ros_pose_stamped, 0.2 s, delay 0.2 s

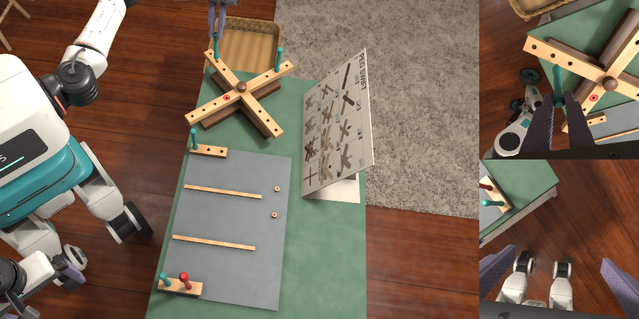R 436 -61 328, 0 0 -100, 0 -100 0, 128. L -21 714 240, 16 -26 -95, 86 51 1, 17. Base. Camera 766 149 1172, -35 31 -88, 63 78 2
right_pose: {position: {x: 0.4359, y: -0.0609, z: 0.3278}, orientation: {x: -1.000, y: 0.000, z: 0.000, w: 0.001}}
right_gripper: {position: 0.1280}
left_pose: {position: {x: -0.0207, y: 0.7143, z: 0.2400}, orientation: {x: 0.489, y: 0.858, z: -0.074, w: 0.138}}
left_gripper: {position: 0.0173}
base: {forward: 0.0000, left: 0.0000, turn_left: 0.000}

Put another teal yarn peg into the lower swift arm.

right_pose: {position: {x: 0.4361, y: -0.0609, z: 0.3277}, orientation: {x: -1.000, y: 0.000, z: 0.000, w: 0.000}}
left_pose: {position: {x: -0.0304, y: 0.7239, z: 0.2271}, orientation: {x: 0.492, y: 0.858, z: -0.074, w: 0.131}}
left_gripper: {position: 0.0003}
